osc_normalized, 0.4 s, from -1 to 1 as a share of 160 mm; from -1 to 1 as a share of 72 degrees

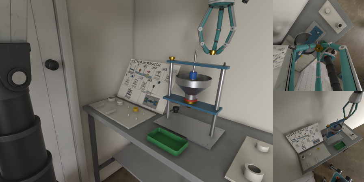R 420 -509 362, 0 1 -100, -99 17 0, 23, tips 0 -17 198, 15 9 199, -17 10 199. Base. Camera -224 -468 402, 88 36 -32, 38 -93 0

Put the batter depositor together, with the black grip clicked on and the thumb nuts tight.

[0.044, -0.108, -0.090, -0.001, 0.006, 0.009, 0.90, 0.000, 0.000, 0.000, 0.000, 0.000, 0.000, 0.007, 0.003, -0.007, 0.000, 0.000, 0.000]
